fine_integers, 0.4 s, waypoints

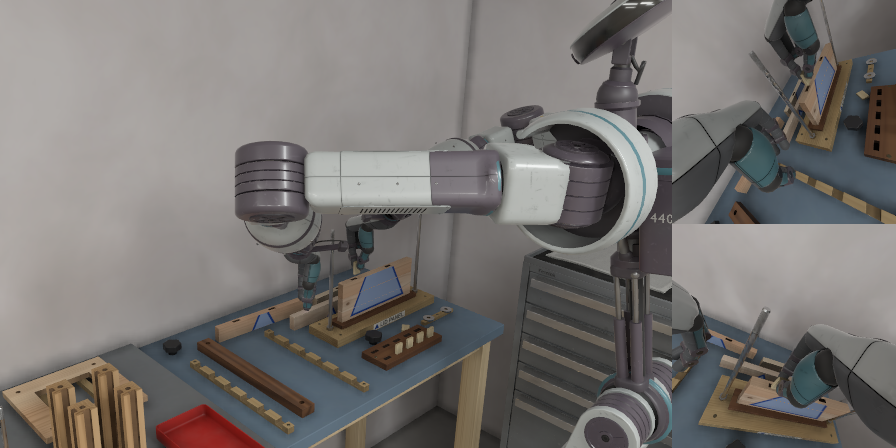R 651 1 197, 9 1 -100, 97 -24 9, 0, tips 21 48 152, 25 68 155, 9 56 79. L 644 188 158, 1 0 -100, -70 71 -1, 31, tips 22 -32 153, 30 -83 154, 6 -84 154. Base. Camera -467 1262 894, 65 -68 -33, -72 -70 3
65104,68,19728,24309,19035,1229,0,2065,4760,15186,2470,6816,15459,902,5591,7927,64357,18836,15757,-11883,28937,-102,3094,2151,-3199,15295,2978,-8316,15432,606,-8350,15438,0,0,0

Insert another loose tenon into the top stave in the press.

66131,-377,19732,24289,19015,1306,41,2751,8342,13398,3238,3067,13367,904,5591,7914,64354,18869,15771,-11884,28937,-106,3099,2167,-3192,15293,2973,-8246,15432,608,-8357,15435,6,-2,0
